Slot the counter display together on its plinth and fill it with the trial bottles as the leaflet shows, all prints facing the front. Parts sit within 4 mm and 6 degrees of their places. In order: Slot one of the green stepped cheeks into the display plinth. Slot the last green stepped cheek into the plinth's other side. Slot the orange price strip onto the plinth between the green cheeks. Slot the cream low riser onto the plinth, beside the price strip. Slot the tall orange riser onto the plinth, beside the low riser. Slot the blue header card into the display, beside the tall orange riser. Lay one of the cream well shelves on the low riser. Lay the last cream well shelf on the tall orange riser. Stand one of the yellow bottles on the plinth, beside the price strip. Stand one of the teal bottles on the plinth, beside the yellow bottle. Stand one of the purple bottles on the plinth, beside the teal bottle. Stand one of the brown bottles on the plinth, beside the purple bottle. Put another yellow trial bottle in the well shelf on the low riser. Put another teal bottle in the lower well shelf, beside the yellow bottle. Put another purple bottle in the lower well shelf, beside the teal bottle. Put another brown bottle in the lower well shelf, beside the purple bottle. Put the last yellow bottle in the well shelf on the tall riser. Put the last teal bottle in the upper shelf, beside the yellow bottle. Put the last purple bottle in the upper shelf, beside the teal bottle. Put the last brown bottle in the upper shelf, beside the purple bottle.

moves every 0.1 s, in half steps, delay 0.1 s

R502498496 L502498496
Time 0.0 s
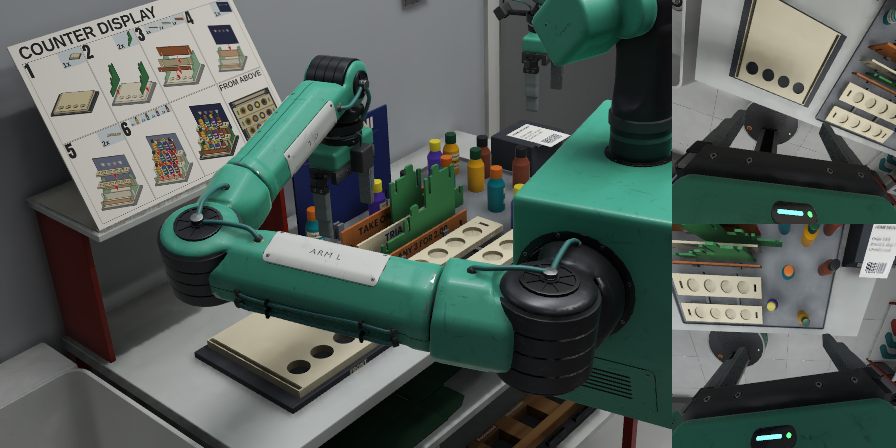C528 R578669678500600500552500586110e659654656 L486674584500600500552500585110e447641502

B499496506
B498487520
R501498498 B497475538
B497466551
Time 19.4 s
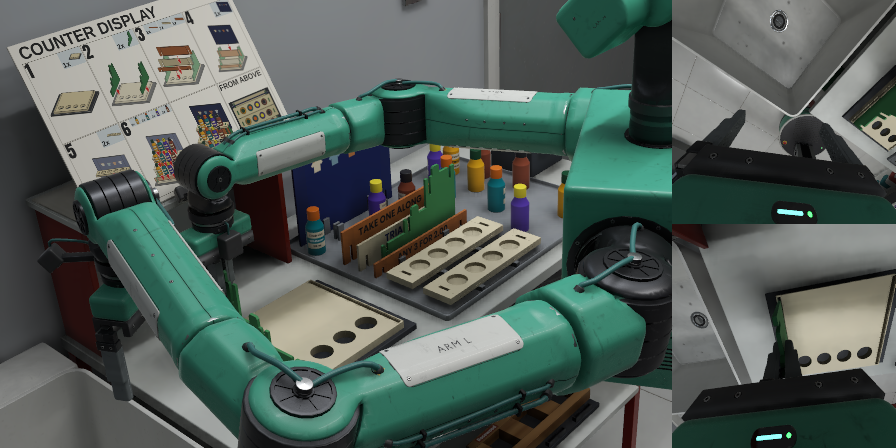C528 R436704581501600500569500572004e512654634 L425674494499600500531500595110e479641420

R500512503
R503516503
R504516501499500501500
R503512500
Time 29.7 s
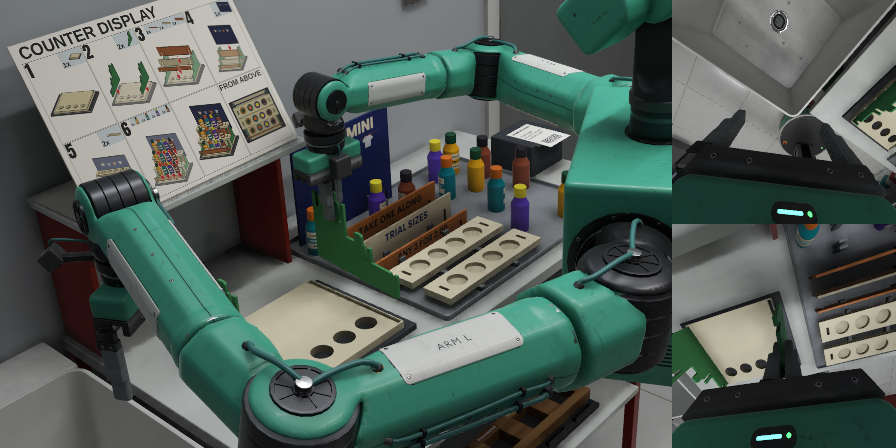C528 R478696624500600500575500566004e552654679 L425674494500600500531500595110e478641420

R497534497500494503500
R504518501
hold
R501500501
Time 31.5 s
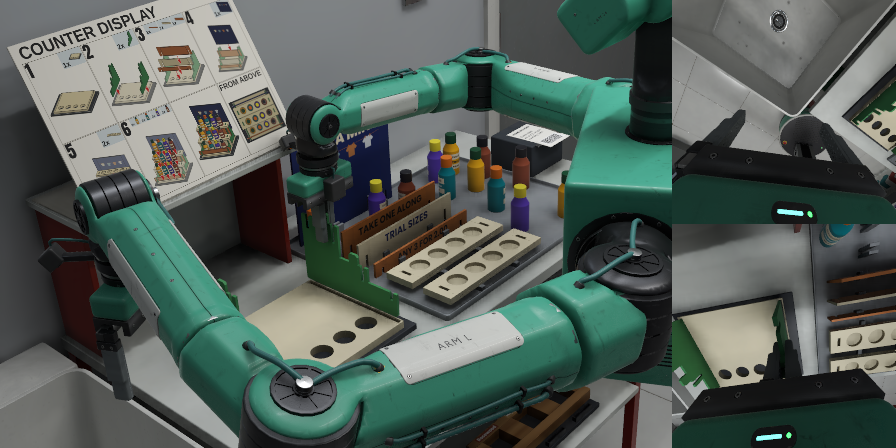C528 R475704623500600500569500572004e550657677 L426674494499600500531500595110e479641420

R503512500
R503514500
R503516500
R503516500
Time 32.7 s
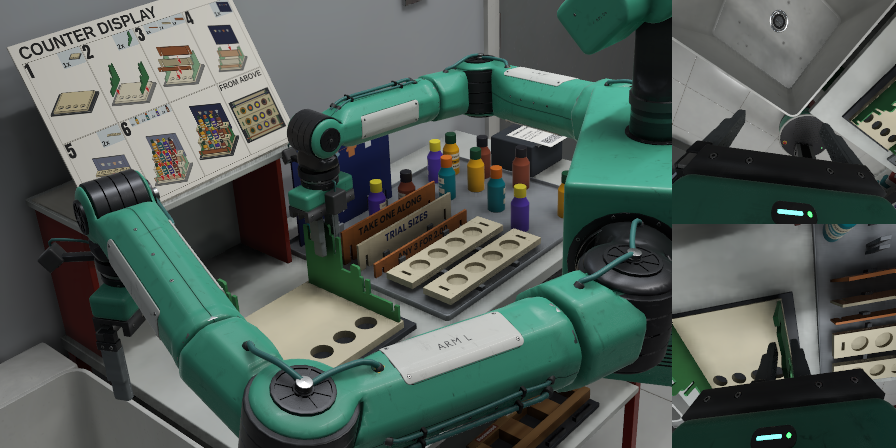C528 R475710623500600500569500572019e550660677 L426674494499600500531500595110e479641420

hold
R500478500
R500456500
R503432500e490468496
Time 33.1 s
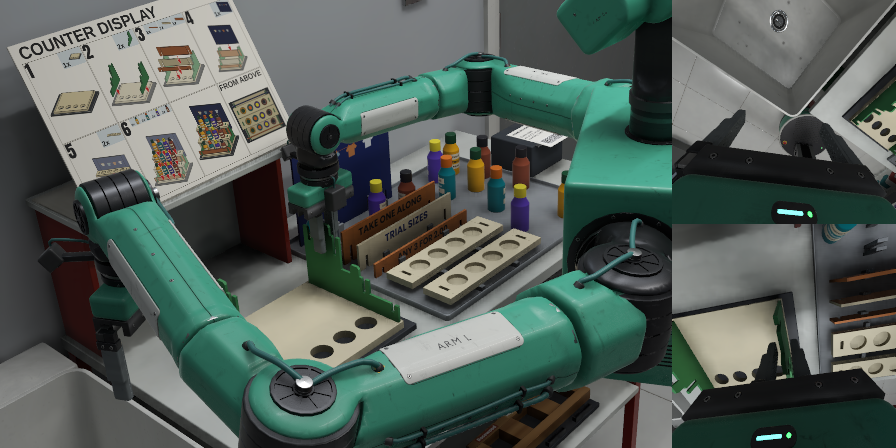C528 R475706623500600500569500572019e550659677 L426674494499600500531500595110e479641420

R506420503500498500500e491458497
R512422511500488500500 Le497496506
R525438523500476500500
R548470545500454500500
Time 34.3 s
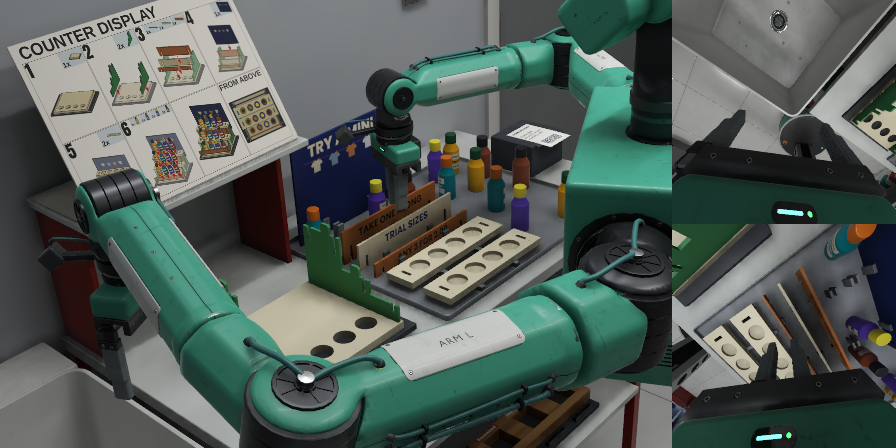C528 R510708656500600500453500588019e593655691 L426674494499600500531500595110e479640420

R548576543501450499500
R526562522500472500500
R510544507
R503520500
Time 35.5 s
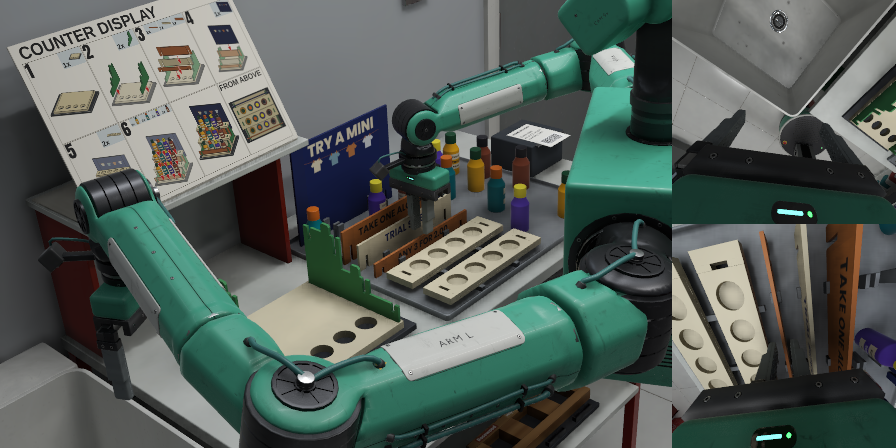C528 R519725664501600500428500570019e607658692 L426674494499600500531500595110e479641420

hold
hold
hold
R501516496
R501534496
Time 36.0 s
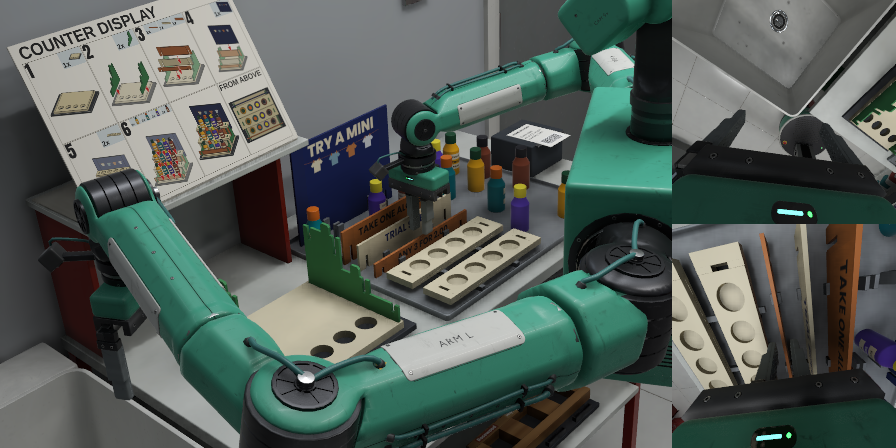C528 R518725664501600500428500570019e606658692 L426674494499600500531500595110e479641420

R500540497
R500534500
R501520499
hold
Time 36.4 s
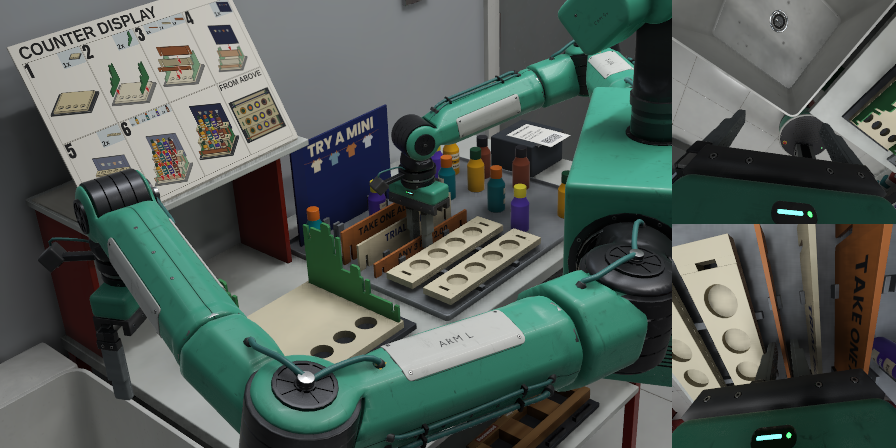C528 R518733664501600500428501570019e605660692 L426674494499600500531500595110e479641420

hold
R501498499501500501480
hold
hold
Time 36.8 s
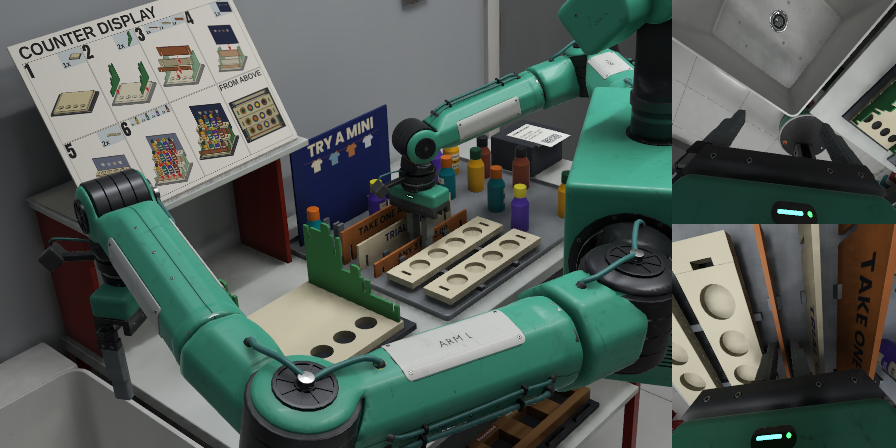C528 R518734664500600500428500570016e605660691 L426674494499600500531500595110e479641420

hold
hold
hold
R503482500
R503462500
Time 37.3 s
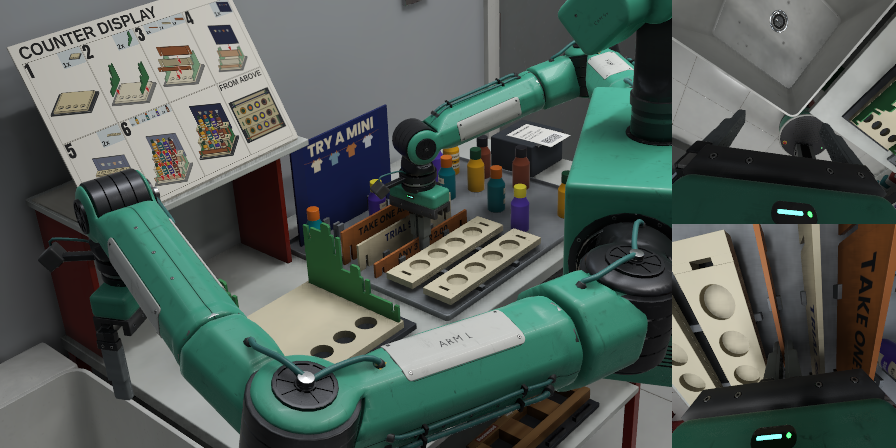C528 R518734664500600500428500570004e605660691 L426674494499600500531500595110e479641420

R501442499
R501432499
R501440499
R501458499e494488500
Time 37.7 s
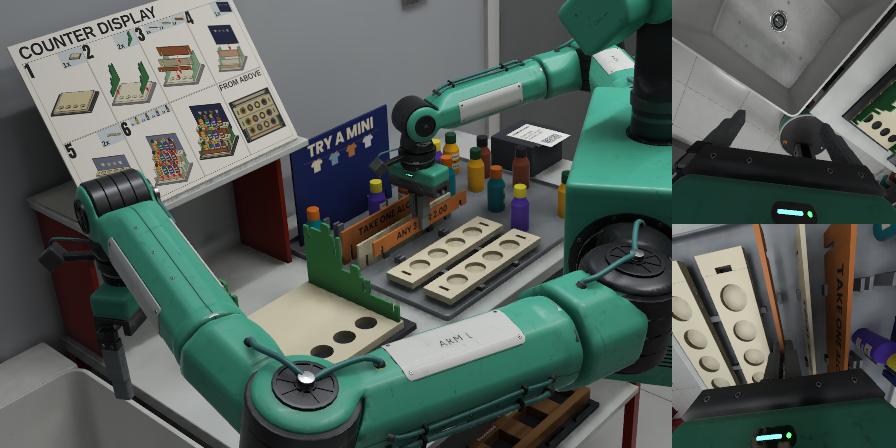C528 R518721664500600500428500570004e607658692 L426674494499600500531500595110e479641420

R500478500e492490500
hold
hold
hold
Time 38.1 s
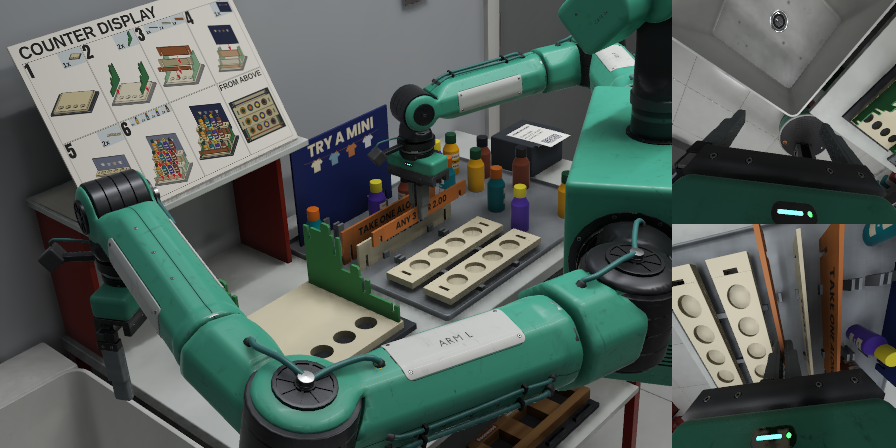C528 R518717664500600500428500570004e607656692 L426674494499600500531500595110e479640420

R500484492
R497468480500498500500
R488458455
R478454427501498499500
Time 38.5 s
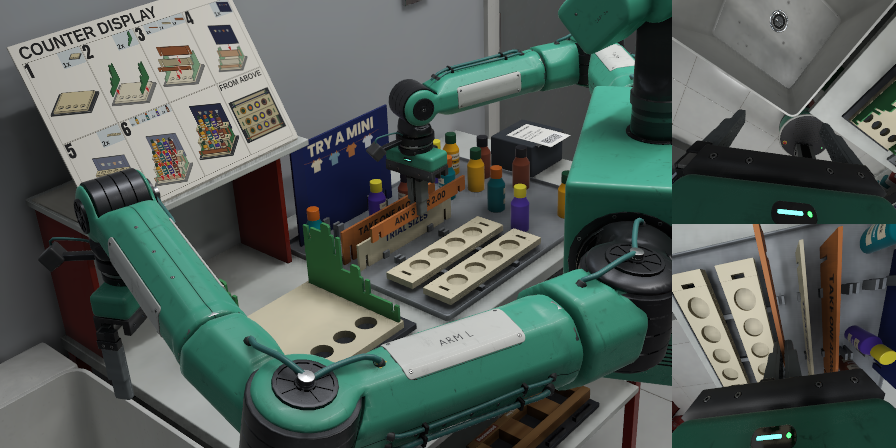C528 R517713661500600500428500569004e606655692 L426674494499600500531500595110e479640420

R468456403500496500500
R462464392
R459474386e391500484
R457486382
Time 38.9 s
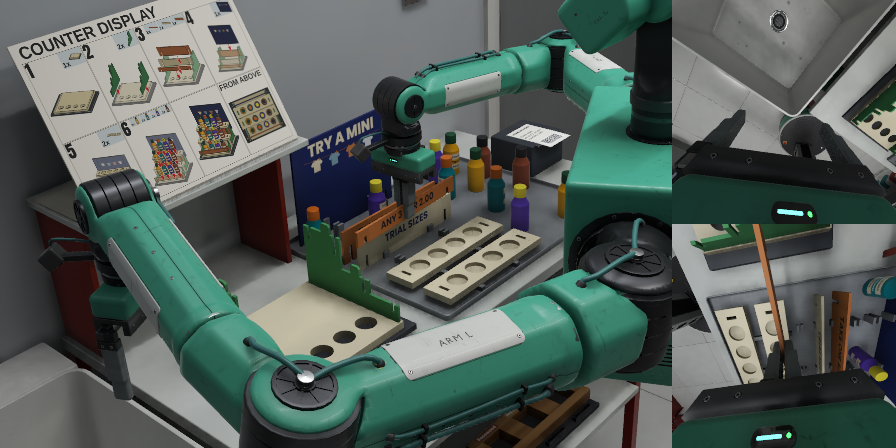C528 R510705640500600501427500568004e590656691 L426674494499600500531500595110e479640420

R455496382
R453504384
R452510385
R452514385e385512441
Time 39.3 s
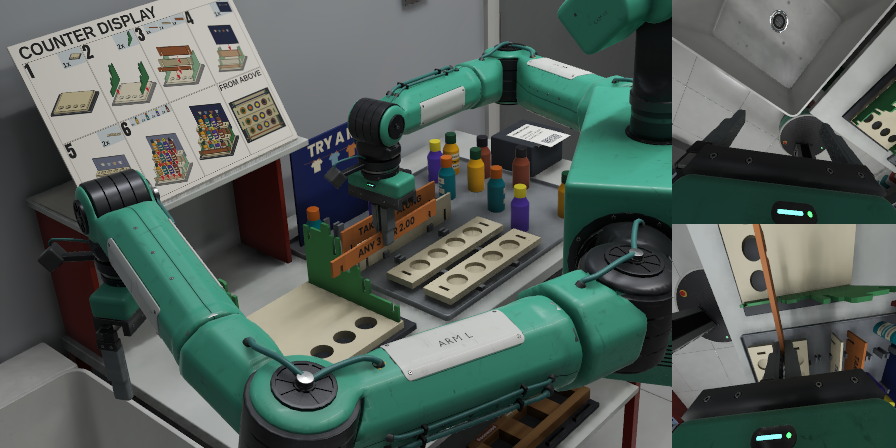C528 R499705615500600501427500568004e564658684 L426674494499600500531500595110e479640420

R452516388499502501500e394510435
R453518389e399516426
R458522394e409518425
R462524403
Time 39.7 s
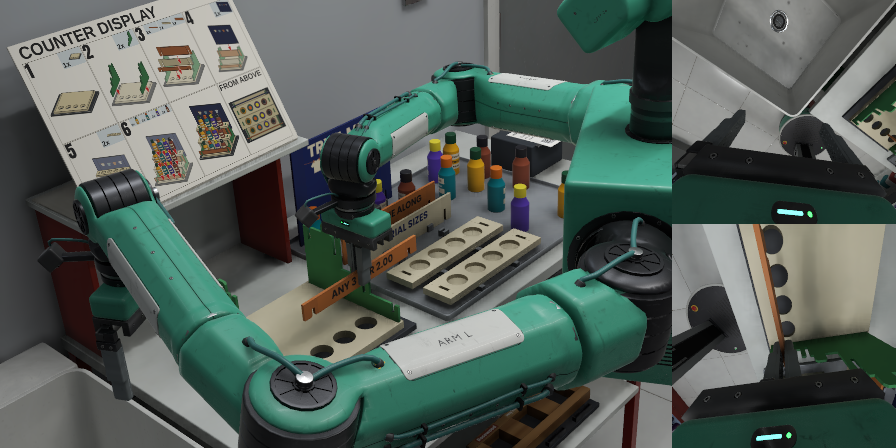C528 R488709590501600500427500569004e540661670 L426674494499600500531500595110e479640420

R470526427499502501500
R482530452
R492532479
R500530497
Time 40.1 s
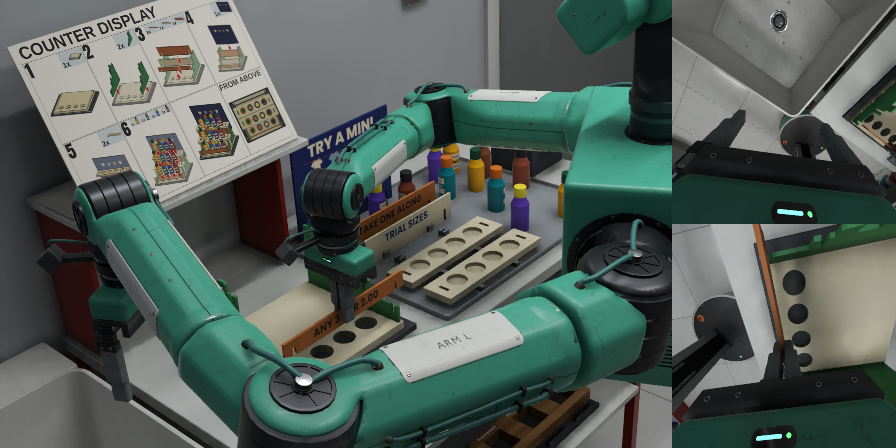C528 R482716576500600500428500569004e528665657 L425674494500600500531500595110e479640420

R503516503
hold
R503498500
hold
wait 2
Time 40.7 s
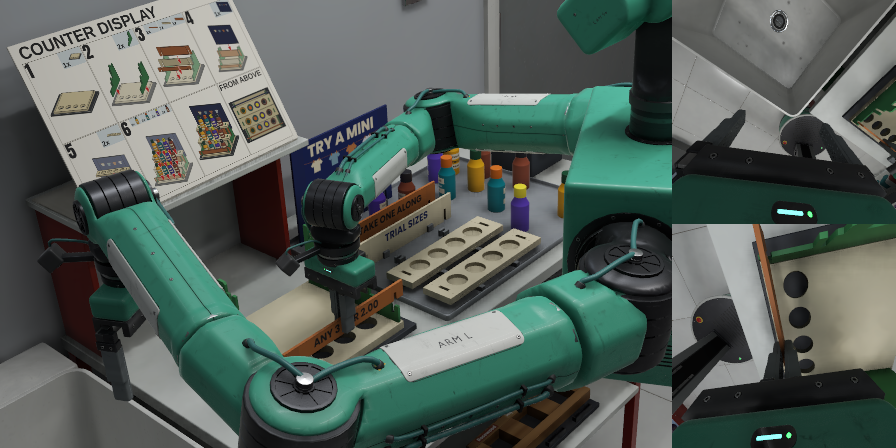C528 R482719576500600500428500569004e528667656 L425674494499600500531500595110e479640420

R503498503
R504498504
hold
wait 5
R499502499
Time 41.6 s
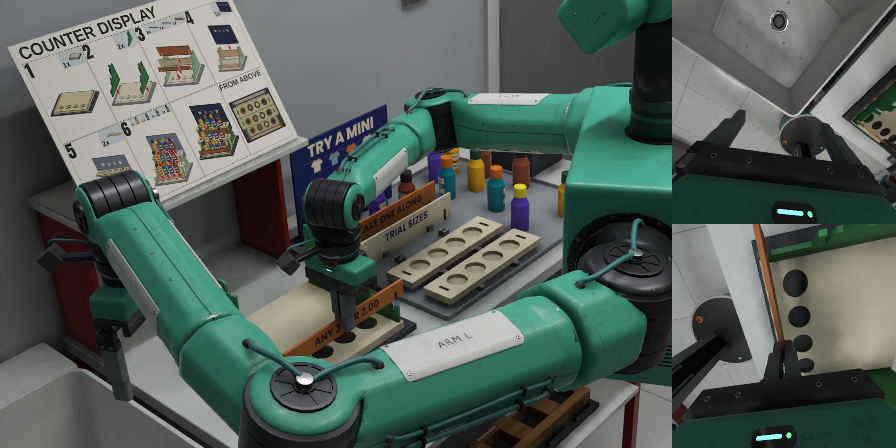C528 R482719576500600500428500569004e528667657 L425674494499600500531500595110e479640420

R497506497
R499510499
R500514500501500501500
R501520501
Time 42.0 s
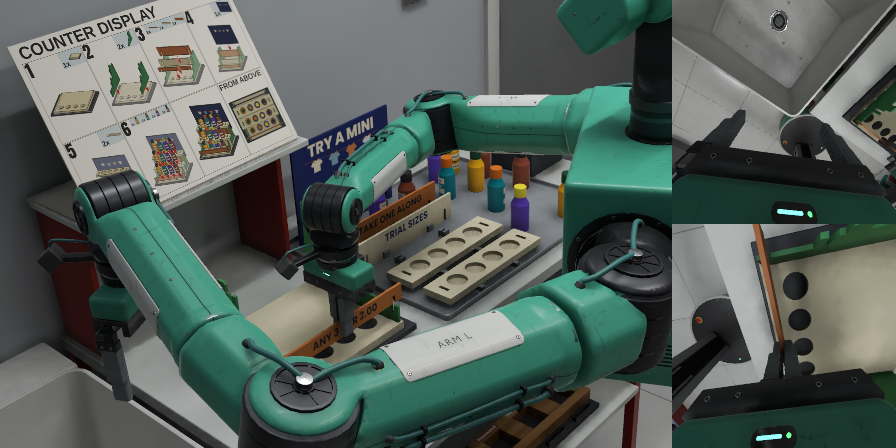C528 R481721575500600500428500569004e527668656 L425674494499600500531500595110e479640420

R503522500
R503524500
R501522501
R503518503
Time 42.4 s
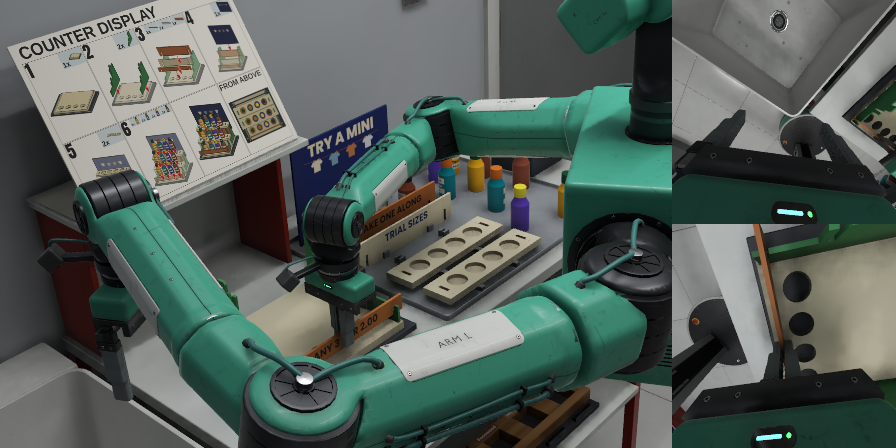C528 R481726575500600501428499569004e528670655 L425674494499600500531500595110e479640420

R504514501
hold
R501502501
hold
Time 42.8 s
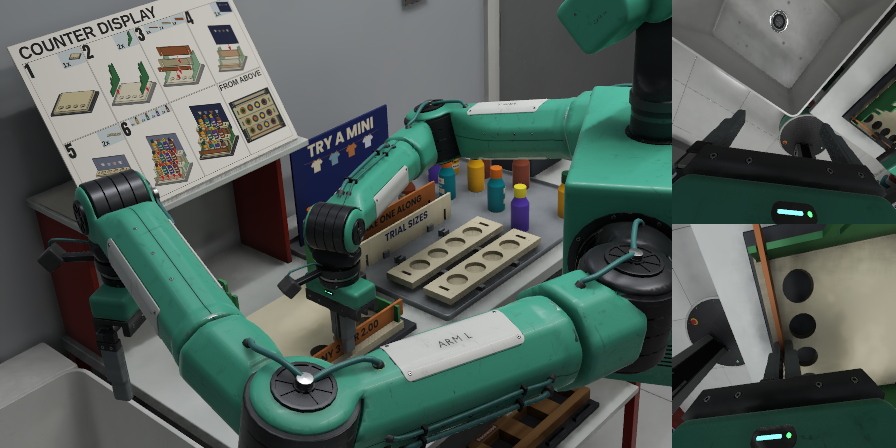C528 R481728575500600501428499569004e528672655 L426674494499600500531500595110e479640420

hold
R501502501500500500516
hold
hold
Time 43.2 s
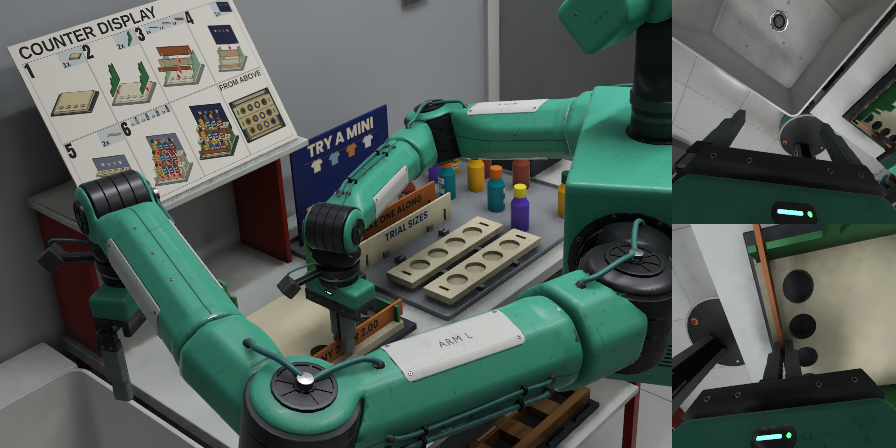C528 R481728575500600501428500569016e528672655 L426674494499600500531500595110e479640420

hold
hold
hold
hold
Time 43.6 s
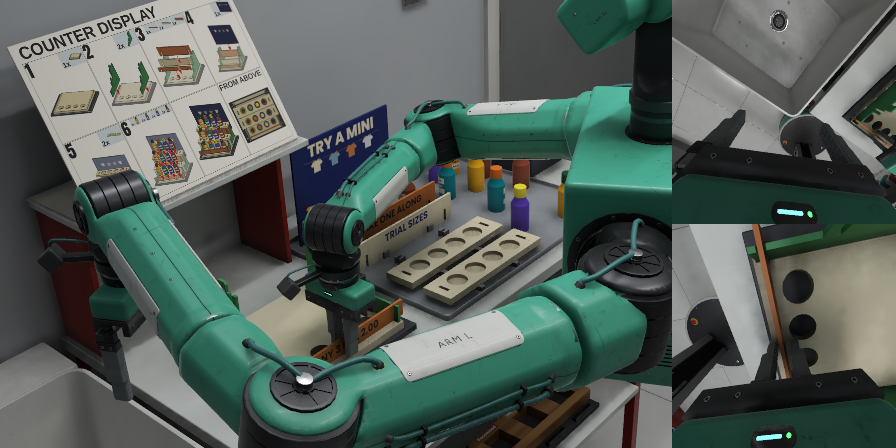C528 R481729575500600501428500569020e528672655 L426674494499600500531500595110e479640420

R503480500
R503464503e496478502
R507454510e502474510
R515452522e513474524
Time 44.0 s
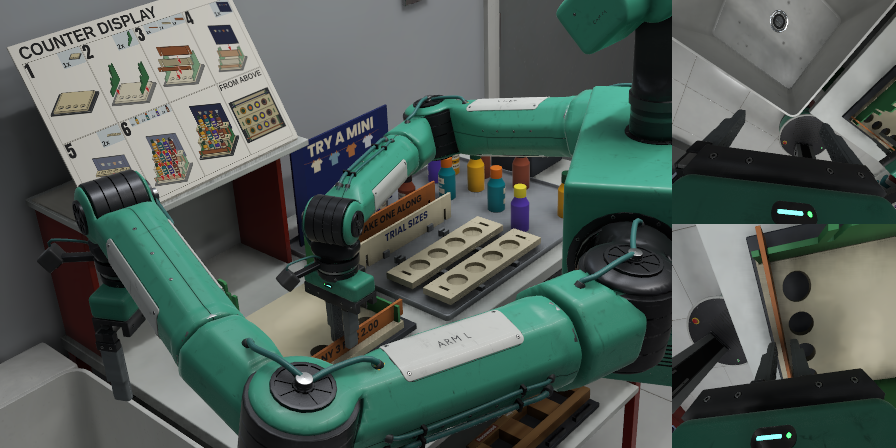C528 R481724576500600501428499569020e528670656 L425674494500600500531500595110e479640420

R531454549
R547458575
R556464595
R558470607
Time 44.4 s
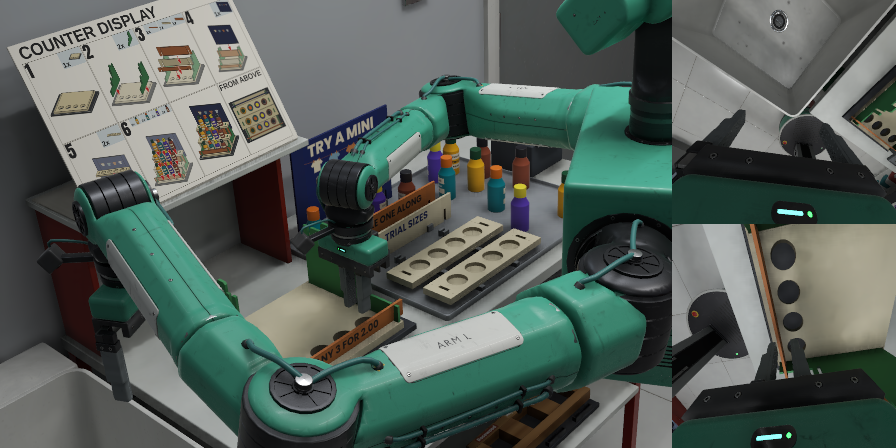C528 R489715588499600500428499569020e535664665 L425674494500600500531500595110e479640420

R555478613
R548486615e606478565
R541492619
R536496622
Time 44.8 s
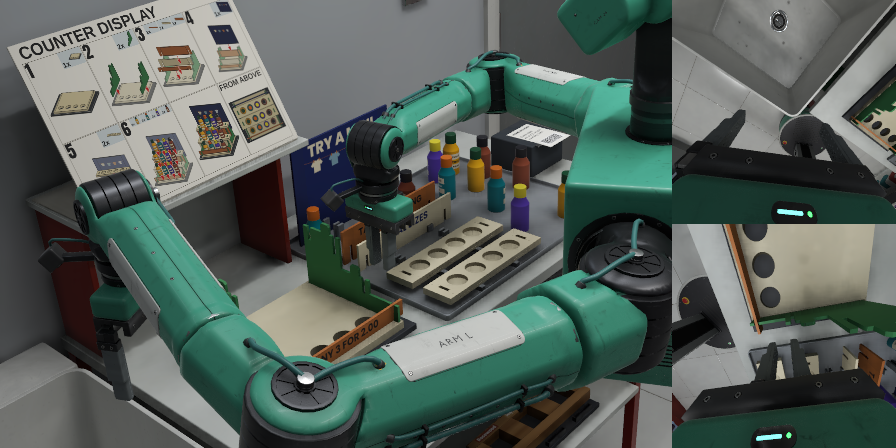C528 R500711612499600500428499569020e557660681 L426674494499600500531500595110e479640420

R531498624
R529500624
R524502625
R523504624e581484514
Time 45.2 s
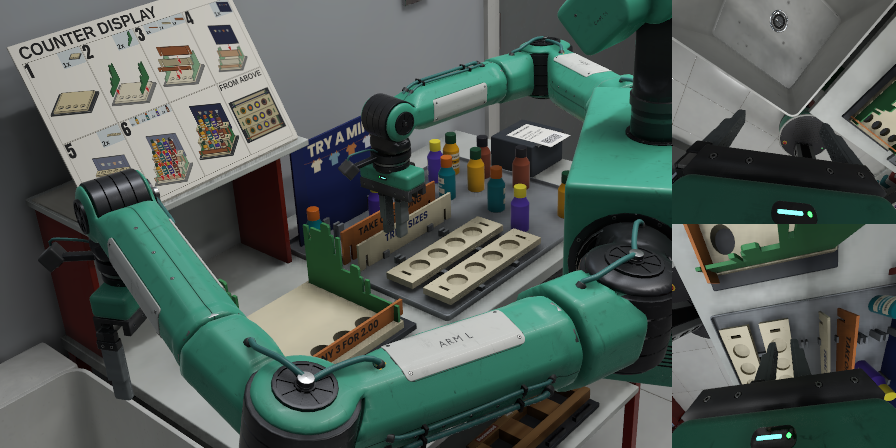C528 R506710640500600500428500569020e582658690 L426674494499600500531500595110e479640420

R521508620
R518510611
R515516589
R511520561
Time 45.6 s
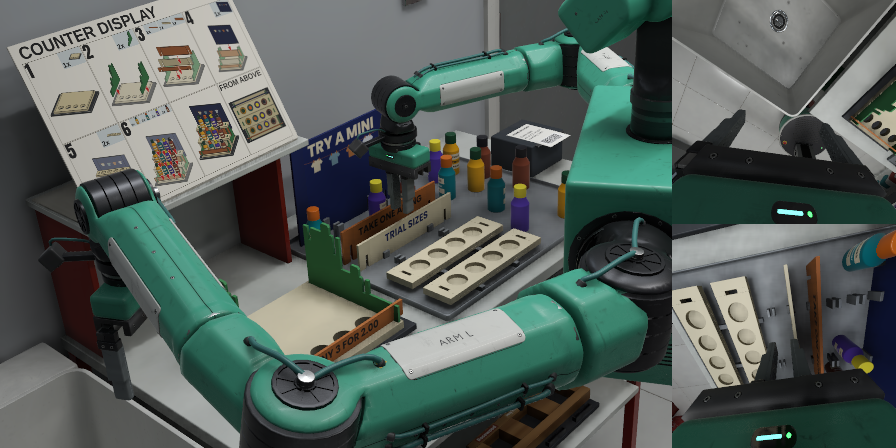C528 R510713665500600500428500569020e598656692 L426674494499600500531500595110e479640420

R506524531
R503526508
R500516500
R501504499
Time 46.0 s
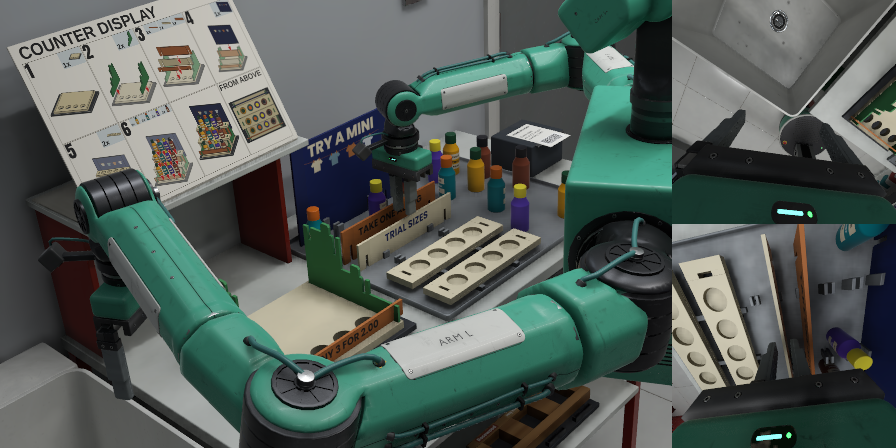C528 R511718671500600500428500569020e602657692 L426674494499600500531500595110e479640420

hold
hold
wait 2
R500498497
R500498494
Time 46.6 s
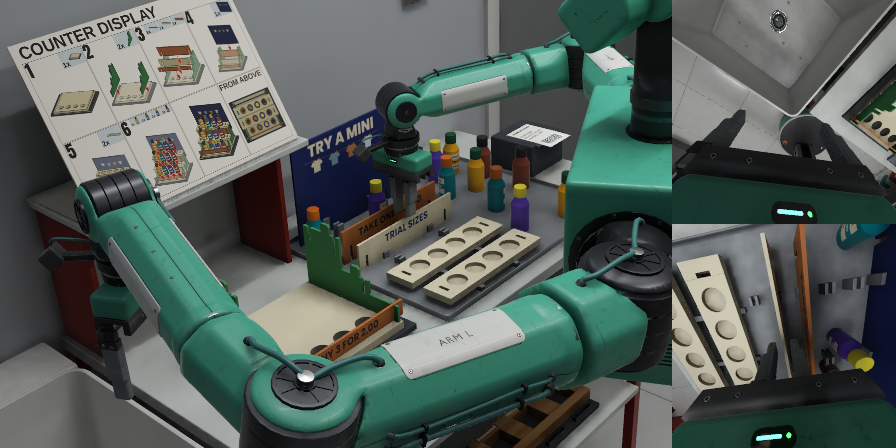C528 R511718671500600500428500569020e602657692 L426674494499600500531500595110e479640420

hold
hold
hold
R501510499501502499500
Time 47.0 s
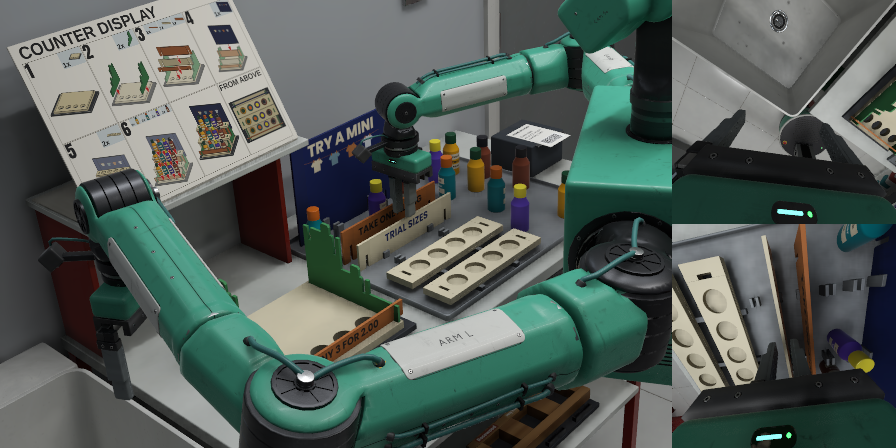C528 R511718671500600501428500569020e602657692 L426674494499600500531500595110e479640420

R501522499
R501532499
R501536499
R503532497
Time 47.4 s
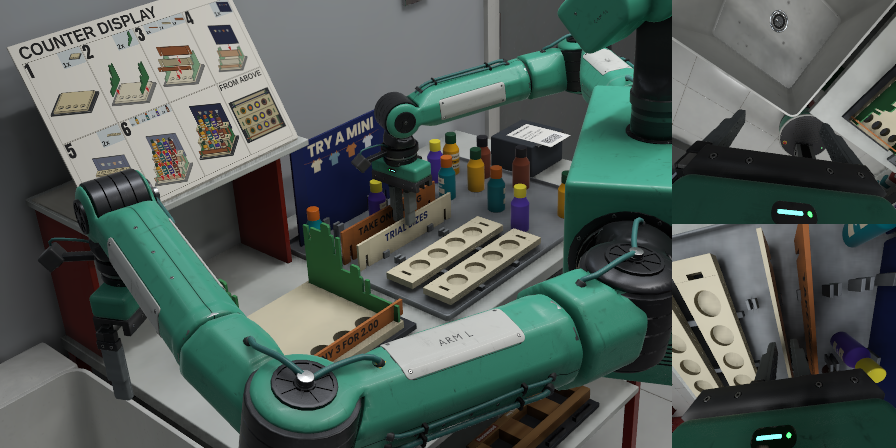C528 R511724671501600501428500570020e601658692 L426674494499600500531500595110e479640420

R503522497
R501510499
hold
hold
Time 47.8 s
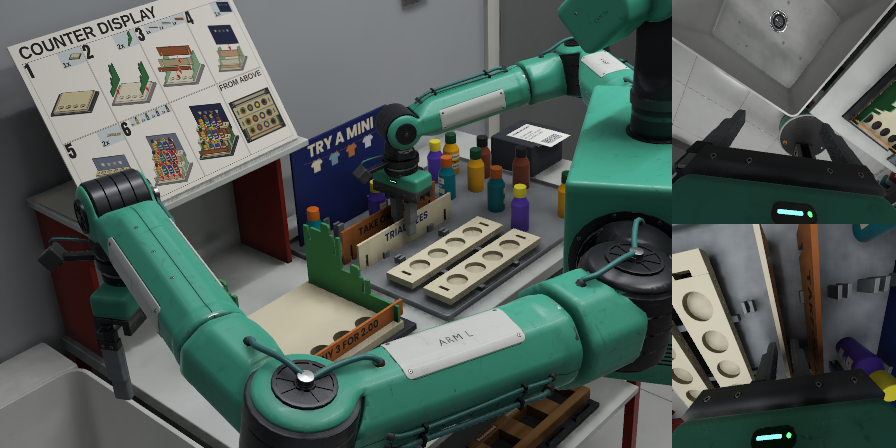C528 R511728670501600501428500570020e600660692 L426674494499600500531500595110e479640420

R503498500500500500480
hold
hold
hold
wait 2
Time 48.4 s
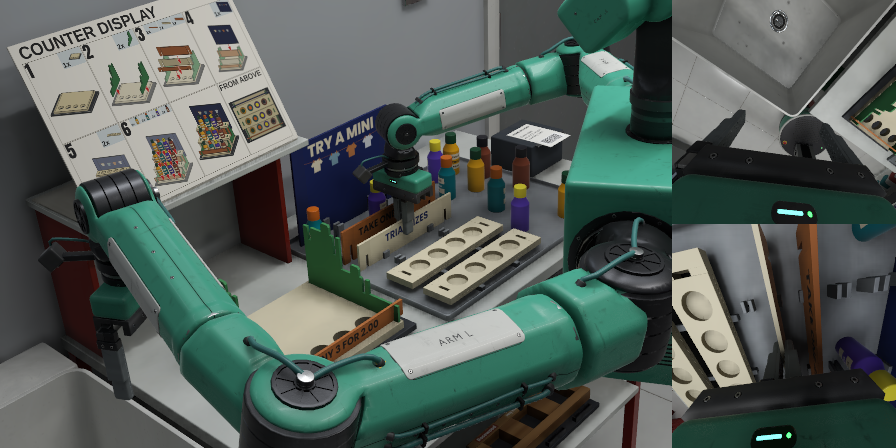C528 R511728671501600501428500570004e600660692 L426674494499600500531500595110e479640420

R501478499
R501456499
R501430499
R501416499
